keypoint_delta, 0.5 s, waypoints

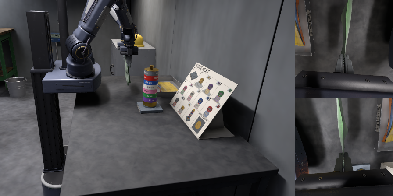R -103 349 1431, 0 100 0, 98 0 20, 2. L -140 350 1608, 0 100 0, -98 0 -21, 2. Base. Camera 552, 2 37 93, 100 -5 0

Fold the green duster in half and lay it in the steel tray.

R500500499505500501496500500 L500500499496500500505500502 B501504501
